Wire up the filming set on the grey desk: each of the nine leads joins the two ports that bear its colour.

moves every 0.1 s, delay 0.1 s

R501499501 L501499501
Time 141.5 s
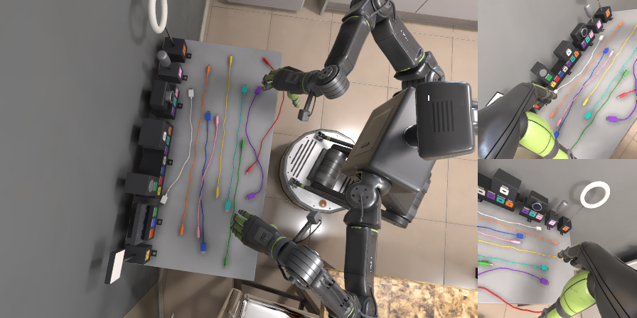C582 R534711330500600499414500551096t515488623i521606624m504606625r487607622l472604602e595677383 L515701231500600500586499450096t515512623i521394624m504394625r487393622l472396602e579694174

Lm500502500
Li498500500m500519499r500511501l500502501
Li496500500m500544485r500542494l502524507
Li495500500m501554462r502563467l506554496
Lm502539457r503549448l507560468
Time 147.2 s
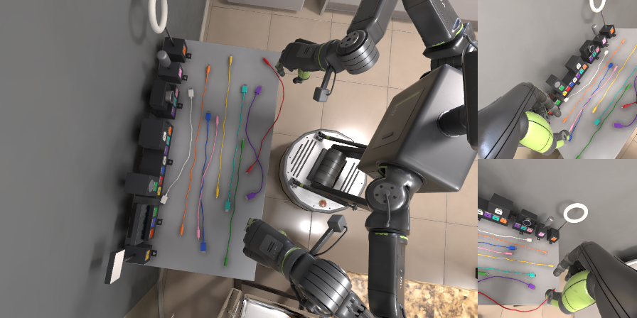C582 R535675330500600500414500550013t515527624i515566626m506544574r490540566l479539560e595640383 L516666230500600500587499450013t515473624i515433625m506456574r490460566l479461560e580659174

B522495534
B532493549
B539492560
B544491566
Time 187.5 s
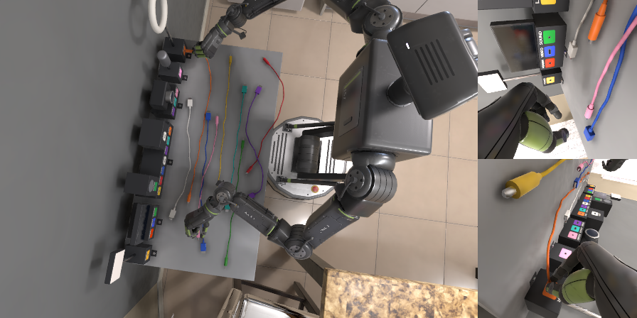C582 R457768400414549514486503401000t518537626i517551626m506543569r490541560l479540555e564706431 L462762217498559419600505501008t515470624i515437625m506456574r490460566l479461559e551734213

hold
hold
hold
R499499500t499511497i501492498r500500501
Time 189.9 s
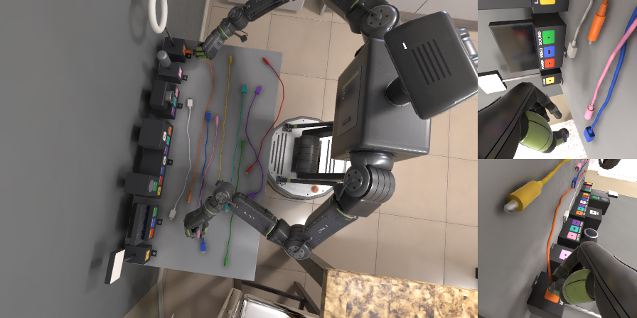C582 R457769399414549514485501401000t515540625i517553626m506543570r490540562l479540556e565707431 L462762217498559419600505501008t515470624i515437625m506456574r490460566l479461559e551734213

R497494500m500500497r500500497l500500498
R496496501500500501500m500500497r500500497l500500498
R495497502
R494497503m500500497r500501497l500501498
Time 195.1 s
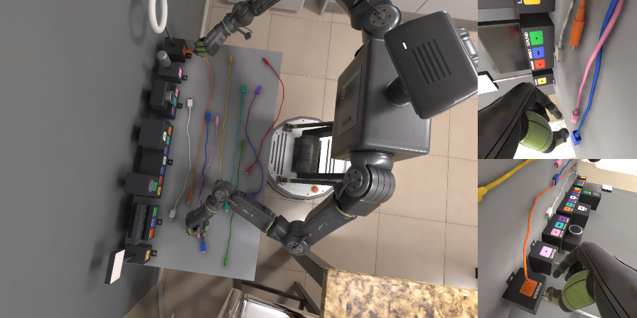C582 R462754394416549523474500403008t515531624i516563626m506544575r490540566l478539559e569698436 L462769218500559419600504504008t515470624i515437625m506456574r490460566l479461559e551737216

R509490467499518499500e493513493
R508494465499518499500 L500499500
R508493466499518499500
R509494467499518499500
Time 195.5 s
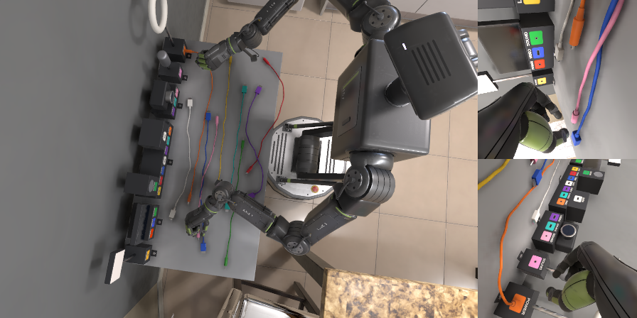C582 R465751380425551543450499414008t515531624i516563626m506544575r490540566l478539559e564704432 L462769218500559419600504503008t515470624i515437625m506456574r490460566l479461559e551737216

R508495467499519499500
R508497467499519499500
R508499467498519499500
R508500468498519500500e472519459
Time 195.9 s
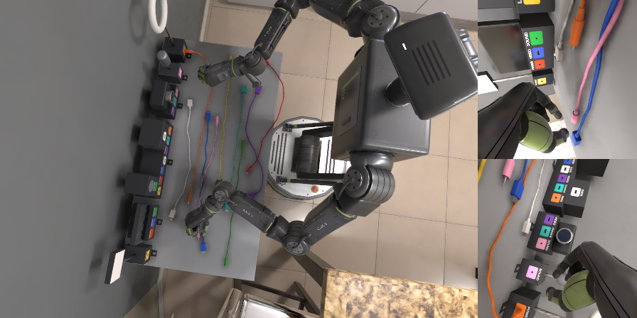C582 R469750366440553560428498431008t515531624i516563626m506544575r490540566l478539559e553714419 L462769218500559419600504503008t515470624i515437625m506456574r490460566l479461559e551737216

R508502468499519500500
R507503467499519500500
R507505468499518499500
R508507468499518499500
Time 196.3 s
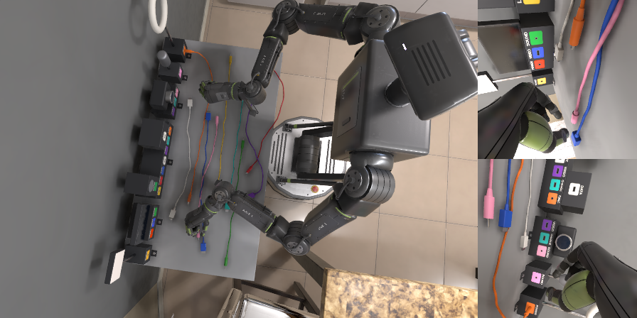C582 R472752352459555573412497453008t515531624i516563626m506544575r490540566l478539559e543721398 L462769218500559419600504503008t515470624i515437625m506456574r490460566l479461559e551737216

R508508468498519500500
R508509468498519501500
R507510469498518500500e493505446
R507511469498518500500e494500446
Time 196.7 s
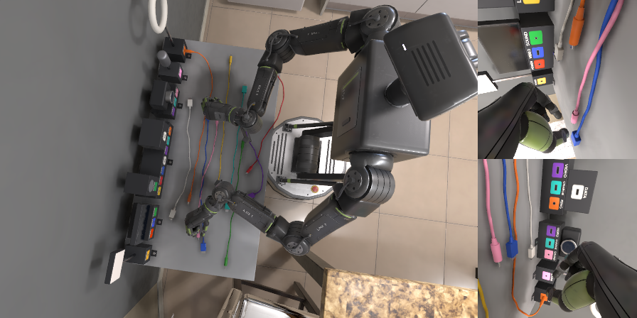C582 R476757338481557580402497480008t515531624i516563626m506544575r490540566l478539559e539726375 L462769217500559419600504503008t515470624i515437625m506456574r490460566l479461559e551737216

R507513471499517500500e495495449
R506519477499513500500e500497458
R504522486499508501500e505501470
R503520494499504500500
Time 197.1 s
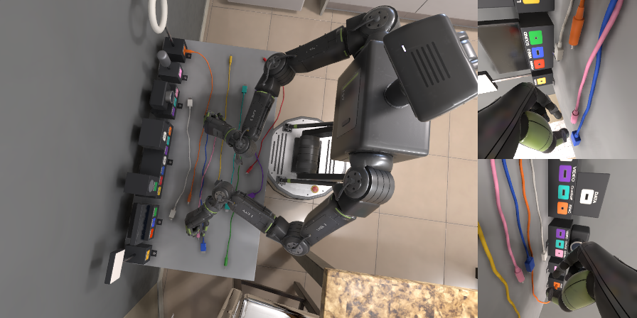C582 R478765328497558581400496500008t515531624i516563626m506544575r490540566l478539559e538726356 L462769217500559419600504504008t515470624i515437625m506456574r490460566l479461559e551737216

R502514500
R501507501
hold
hold
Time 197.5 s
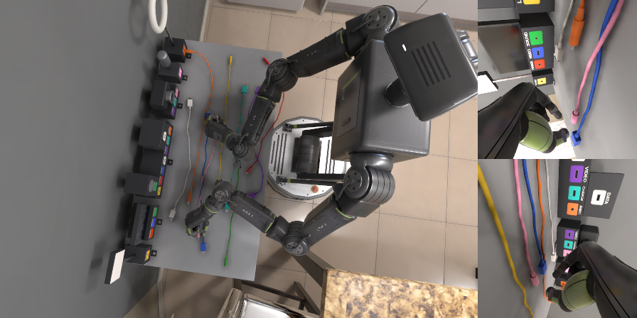C582 R479769327498558581400496501008t515531624i516563626m506544575r490540566l478539559e539727354 L462769218500559419600504503008t515470624i515437625m506456574r490460566l479461559e551737216

hold
hold
R501499502
R501499503
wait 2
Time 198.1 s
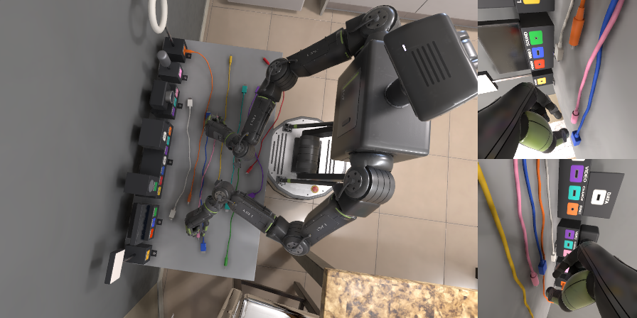C582 R479769328498558581400496501008t515531624i516563626m506544575r490540566l478539559e539727355 L462769218500559419600504503008t515470624i515437625m506456574r490460566l479461559e551737216

hold
R502504500 L500501503500500501500
R502509500500500501500 L498505504
R502514501500501501500 L497510504500501501500
R502517501 L497513503
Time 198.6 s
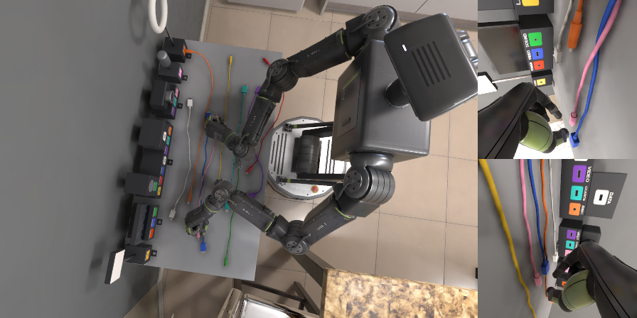C582 R479772328498558581400496501008t515531624i516563626m506544575r490540566l478539559e541728354 L461771218500559419600505503008t515470624i515437625m506456574r490460566l479461559e551738218

R501516500 L499513502500500501500
R501511500 L501509501
hold
hold
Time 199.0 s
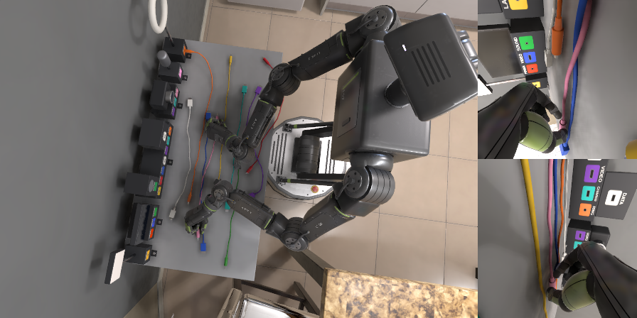C582 R479777328499558581400495502007t513531624i515563626m506544575r490540566l478539559e542729351 L460775219499559419600506503008t513469624i515437625m506456574r490460566l479461559e551739219

R501501502t502500500 L501501500t503500500
hold
Rt502504501i500494500 Lt503496500i500505500
R501502502i501494500
